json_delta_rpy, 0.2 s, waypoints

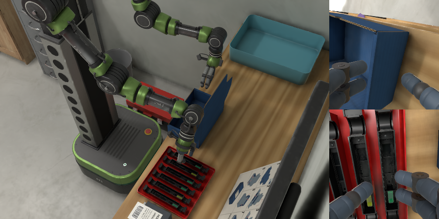R 616 -216 76, 1 4 -100, 3 100 4, 25, tips 0 -22 146, 12 21 147, -12 20 147. L 521 170 90, 5 -71 -71, -5 70 -71, 40, tips 0 29 146, 12 -28 147, -12 -28 147. Base. Camera 1010 -932 1522, -33 49 -80, 86 50 -5

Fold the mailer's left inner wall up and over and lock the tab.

{"right": {"position": {"x": 0.3, "y": 0.6, "z": -0.1}, "rotation": {"roll": 0.0, "pitch": -0.1, "yaw": 0.0}, "thumb": {"thumb_x": 0.0, "thumb_y": -0.5, "thumb_z": -0.3}, "index": {"index_x": 0.0, "index_y": 0.3, "index_z": -0.4}, "middle": {"middle_x": 0.0, "middle_y": 0.4, "middle_z": 0.1}}, "left": {"position": {"x": 6.9, "y": -19.8, "z": 0.6}, "rotation": {"roll": 14.1, "pitch": 3.6, "yaw": -3.6}, "thumb": {"thumb_x": 0.0, "thumb_y": -0.2, "thumb_z": -0.5}, "index": {"index_x": 0.0, "index_y": -0.1, "index_z": -0.1}, "middle": {"middle_x": 0.0, "middle_y": -0.1, "middle_z": -0.1}}, "base": {"forward": 0.0, "left": 0.1, "turn_left": 0.0}}
